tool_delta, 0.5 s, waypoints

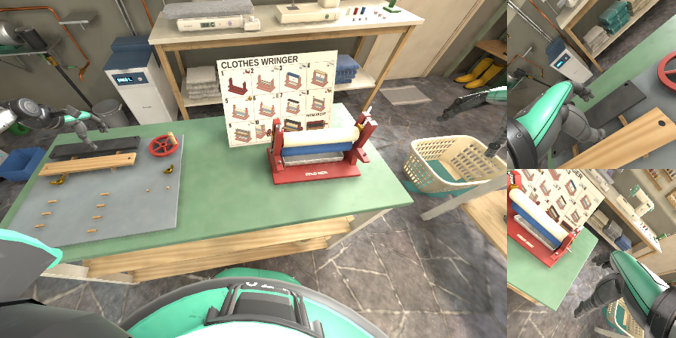R 479 293 303, -1 100 0, -26 0 97, 96, tips 15 -12 123, 21 106 124, 4 106 125, -13 107 122, -28 104 102. L -564 465 470, 1 100 0, 9 0 -100, 70, tips 15 -5 124, 24 -89 126, 6 -89 125, -10 -40 66, -21 -39 60. Base. Head 6 50. Camera 546, -1 82 58, 100 1 0

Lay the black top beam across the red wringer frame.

R500500500t500500500r500500500 L455491512500499493501t500500500i500499500m500499500r500499500l500499500 B500500500
